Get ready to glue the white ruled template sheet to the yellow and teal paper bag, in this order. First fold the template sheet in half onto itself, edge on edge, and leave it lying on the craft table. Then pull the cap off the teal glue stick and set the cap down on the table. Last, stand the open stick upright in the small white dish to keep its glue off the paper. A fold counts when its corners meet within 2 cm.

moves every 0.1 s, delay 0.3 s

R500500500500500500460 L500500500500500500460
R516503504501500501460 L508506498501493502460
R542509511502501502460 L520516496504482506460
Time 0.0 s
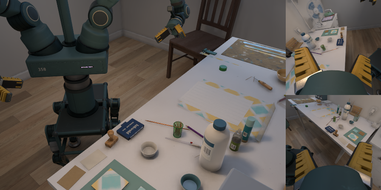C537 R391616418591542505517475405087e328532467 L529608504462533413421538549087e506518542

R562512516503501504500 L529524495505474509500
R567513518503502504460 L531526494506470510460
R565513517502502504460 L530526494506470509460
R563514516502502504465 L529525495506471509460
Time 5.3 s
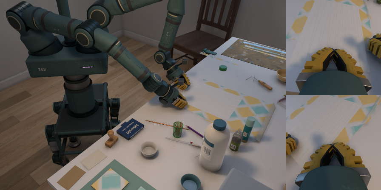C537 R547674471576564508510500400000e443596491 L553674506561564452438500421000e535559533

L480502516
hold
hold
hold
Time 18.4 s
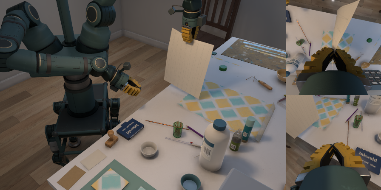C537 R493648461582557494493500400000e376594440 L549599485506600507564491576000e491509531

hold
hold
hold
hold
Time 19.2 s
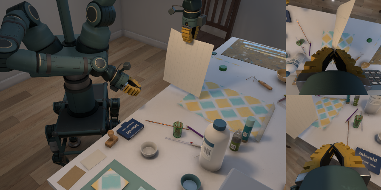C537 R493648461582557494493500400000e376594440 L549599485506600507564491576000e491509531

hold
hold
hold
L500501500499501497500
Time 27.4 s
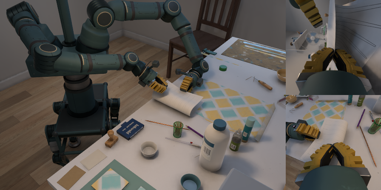C537 R523656475579558478473500404000e410605454 L549666485446517418511598514000e535598569

R499526499e507505506 L501501504500499500500
R499516500
R500504499
R507485495 L500500500
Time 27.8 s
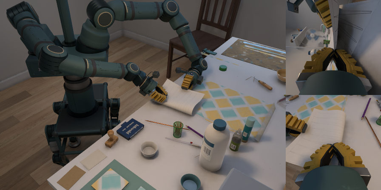C537 R523669475579558478473500404000e413608457 L551669492450517415510598514000e533599573

R516472491
R525475484
R529489479
R524503480
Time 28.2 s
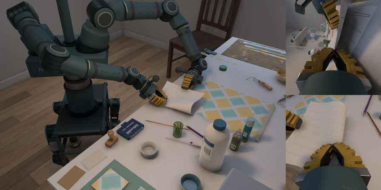C537 R524671474579558478473500404000e415607458 L551668492450517415510598514000e533599574

R516514487
R506521494
R501523497
R499515499
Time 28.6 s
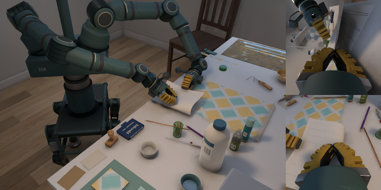C537 R535666466579558478473500404000e422601463 L551669492450517415510598514000e533599573

R501503499
R507485496
R515473492
R524476484
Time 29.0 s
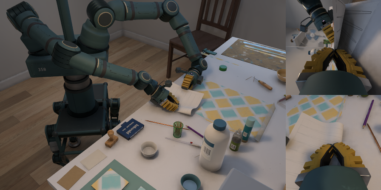C537 R536673465579558478473500404000e423607465 L551669492450517415510598514000e533599573

R529488479
R524503481
R516513487
R507520492
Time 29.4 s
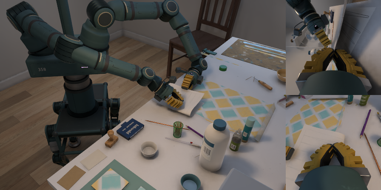C537 R542666461579558478473500404000e428601469 L551668492450517415510598514000e533599573

R503522496
R500515498
R500505500
R500488500
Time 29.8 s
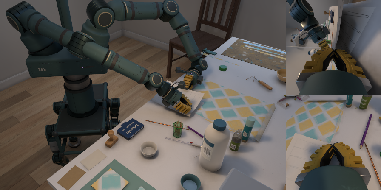C537 R549670455579558478473500404000e436605481 L551669492450517415510598514000e533599573

R500476500
R500477499
R499490500
R500500501500500500500
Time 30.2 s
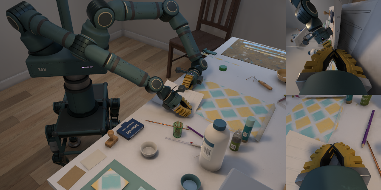C537 R550672455579558478473500404000e437607483 L551669492450517415510598514000e533599573

hold
R500500500
hold
hold
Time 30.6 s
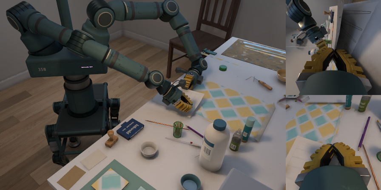C537 R550666455579558478472500404000e436602480 L551669492450517415510598514000e533599573

hold
hold
L500500501
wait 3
R496479498500499500500 L501499500500500500514
R491459494500498500500 L501499501
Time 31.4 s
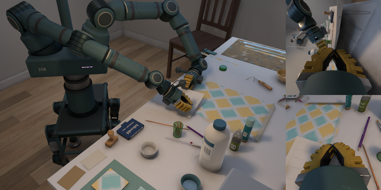C537 R550666455579557478472500404000e436602480 L551669492450517415510598514000e533599574

R480451486500496500500 L501498501
R470462482500492500500 L501498502
R463468476500490500500 L507497508
R460473475500489500500 L512492514500500499500
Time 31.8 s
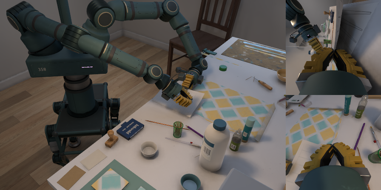C537 R547655453579557479474500403000e433594475 L552668492450517415510598514008e533598574

R458473474500490500500 L516477512503500497500
R458472474500490500500e485445505 L516462502506499497500
R457473473501490501500e482456502 L516456487507493503500
R457473473501489501500e479465499 L515460476506485510500
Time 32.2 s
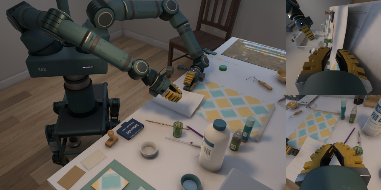C537 R533642444582557490488499401000e422576464 L555666496450518415511598515016e533597574

R459474474501489501500e478472497 L512473470504478518500
R459474474500489500500e478477496 L510486469501474525500
R460474475500489500500e478481495 L508494469499472527500
R462475475500490500500 L508498469499471528500
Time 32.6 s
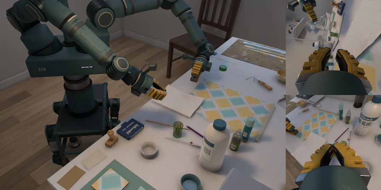C537 R515631433582557502502500400000e414557464 L562649490461523411501597525016e533582574

R475484484 L507498469499471528500
R490494494 L507499470498472527500
R499500500500499501500 L506500474498475524500
L505501479499479519500
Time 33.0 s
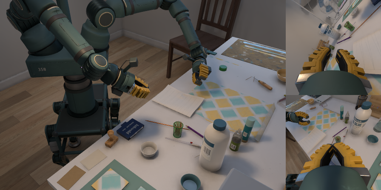C537 R499620423581557513516500401000e405549461 L565646477492514401456588516016e532583577

L504500482500482516500
L502500483499486514500
L501500489499491509500
L501499494500494506500e464587498
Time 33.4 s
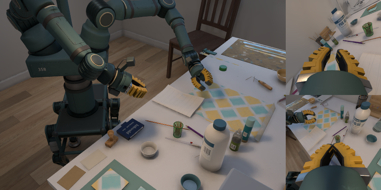C537 R498620422581558514517500401000e403548461 L568646467521514403429570495016e530596582

L502499497500494505500e467571490
L502500496500494505500e475552484
L503501495500494505500e483536484
L502501495500494505500e488525485
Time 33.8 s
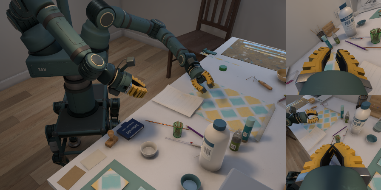C537 R498620422581558514517500401000e403548461 L568645462531517406421560485016e518629585

L501501494499494505500e491520486
L501500494499495505500
L501500494500495506500
L502499492500493507500e494517483
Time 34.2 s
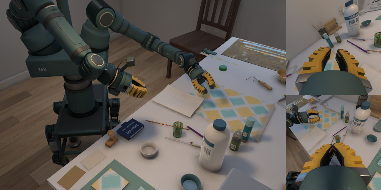C537 R498620422581558514517500401000e403548461 L569645460537519409419554478016e510645579

L503500486500487512500e497518474
L505500480499482518500e504513467
L507499474499477522500e510507459
L508499470499473525500e520497454
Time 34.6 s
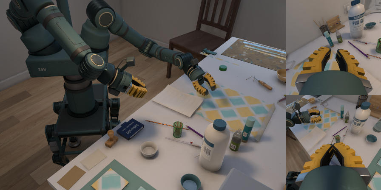C537 R498620422581558514517500401000e403548461 L570645457544523413416546470016e508652573

L513502465499472526500e530484450
L521506460499474525500e537471447
L528510458499479520500e537462450
L534514460500488511500e531460459
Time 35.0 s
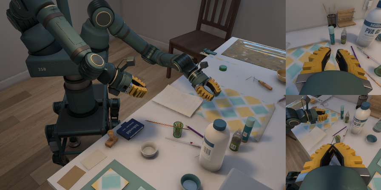C537 R498620422581558514517500401000e403548461 L573645446560539430421518442016e512655557

L530512471500495504500e520471471
L516506487
L503502498
hold
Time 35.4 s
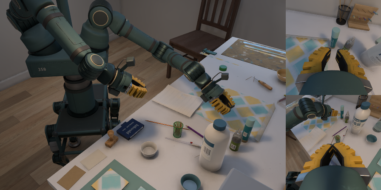C537 R498620422581558514517500401000e403548461 L585650430565553445435501424016e526641537

hold
L490503518505500507500
L479505538510499513500
L474505549513499516500e502495534
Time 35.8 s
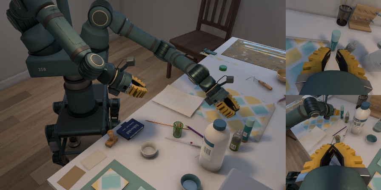C537 R498620422581558514517500401000e403548461 L587651428565553445436500423016e528638534

R500500500 L473506548513499516500e500495531
L473507547513499516500e500494529
L473507547513499517500e499493528
L473506549513499517500e498494527
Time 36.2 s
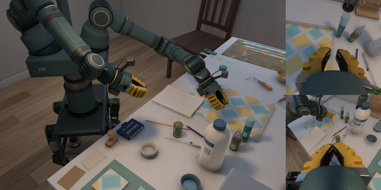C537 R498620422581558514517500401000e403548461 L579652443555570455437500423016e529636543

L473505549514499517500e497494526
L473507549514499517500
L473507547513499517500
L473510545513499517500e499485527
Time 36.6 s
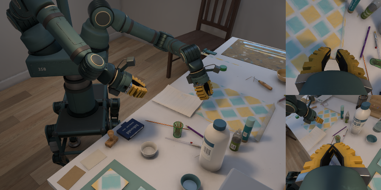C537 R498620422581558514517500401000e403548461 L568655463538587469438499421016e528634555

L473515543513500517500e499485525
L477524533512500515500e499487519
L480533523510500513500e499492511
L487532513507500509500
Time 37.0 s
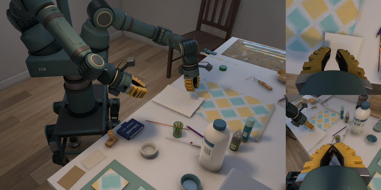C537 R498620422581558514517500401000e403548461 L556658482517598487439500421016e527631566

L492529508504500506500
L497521503
L499517501
L500509500
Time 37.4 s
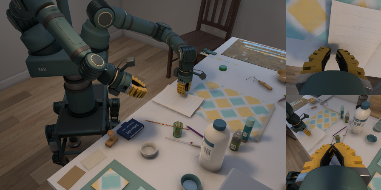C537 R498620422581558514517500401000e403548461 L549671490501600499439500421016e526628572

hold
hold
hold
L499493500
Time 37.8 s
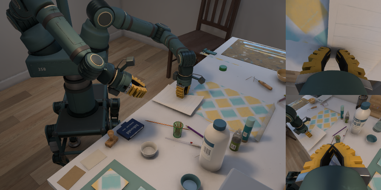C537 R498620422581557514517500401000e403548461 L549675491500600500439500421016e525630572

L500480499e504494499
L500471499e505490499
L500470500e506488499
L500481500
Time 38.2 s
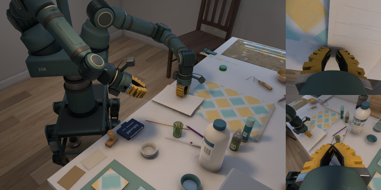C537 R498620422581558514517500401000e403548461 L549673491500600500439500421016e525629572

hold
hold
hold
L494502497492500489500
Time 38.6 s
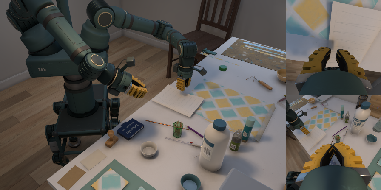C537 R498620422581558514517500401000e403548461 L549664491500600500439500421016e527625572

L488504494484500479500
L483504493480500474500e469526531
L484503493479500473500e466526529
L484503492479500473500e470514530
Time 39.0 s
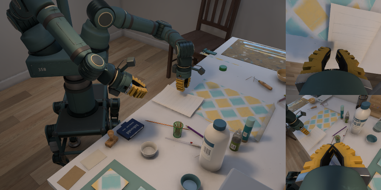C537 R499620422581558514517500401000e403548461 L547664490510599493439500421016e526626574

L485504493480501474500e478501527
L487510492483501478500e484500520
L490517492486501483500e485507511
L495519495492501490500e493503505
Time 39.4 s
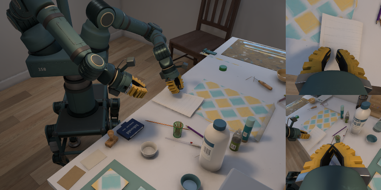C537 R498620422581558514517500401000e403548461 L541666487545582465439500421016e514634586

L499517500e501496502
L503510507e507485504
L506504513e514468508
L509501522e524443509
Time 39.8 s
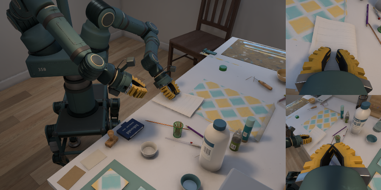C537 R498620422581558514517500401000e403548461 L537672484560565453438500421016e508635592

L512502528e527428506
L513501531e523426501
L513501532e516433498
L513501531e512440494
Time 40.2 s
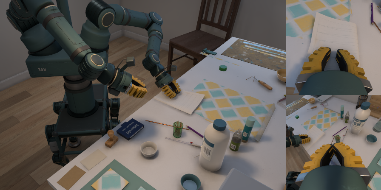C537 R498620422581558514517500401000e403548461 L540674491560564452438500422016e514622594

L513501530e508448493
L513501531e505454491
L512501529e503462491
L508501519e501478494
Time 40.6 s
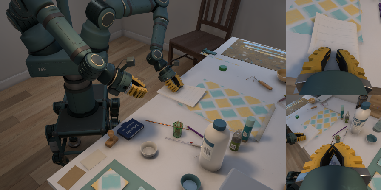C537 R498620422581558514517500401000e403548461 L544674503560564453438500422016e521594594

L504500508e501490496
L501491501e501487494
L499482500e501475491
L490479504e499470490
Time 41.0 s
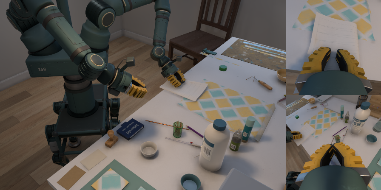C537 R498620422581558514517500401000e403548461 L548674513560565453438500422016e523579592

L481483510e498471490
L475488515e497475492
L475492516e497481494
L483496511e498490497
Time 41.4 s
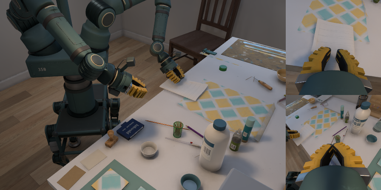C537 R498620422581558514517500401000e403548461 L546667514560565453438500421016e523570589

Le500497497
hold
hold
L489502507507509487520e509504489
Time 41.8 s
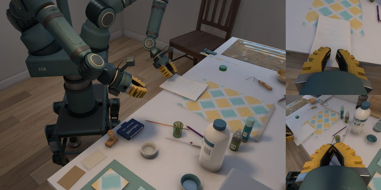C537 R498620422581558514517500401000e403548461 L537664520560565453438500421016e521561586

L480503515515518474500e519510476
L477504515519522469500e525518467
L482505513520521469500e526525464
L486507510522519468500e521534475
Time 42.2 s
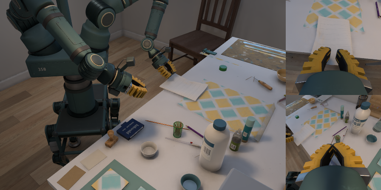C537 R498620422581558514517500401000e403548461 L534665522563561452433513427016e523562584

L491508507523518467500
L494510504523516467500
L496512503523515467500e505540501
L498516501522514466500e503544502
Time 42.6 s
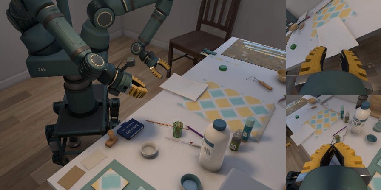C537 R498620422581558514517500401000e403548461 L527667527573544447433562460037e532571572

L501519500520512467500
L505517495514508473500
L510512491508504483500e498523499
L514506489503501491500e497509505
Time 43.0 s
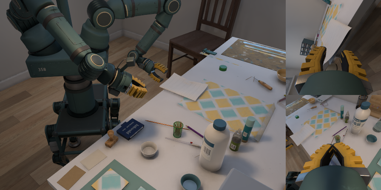C537 R498620422581558514517500401000e403548461 L526673528578525442467594497037e535589571

L514502490e499499503
L509501494e501496500
Le501497500
L500500500
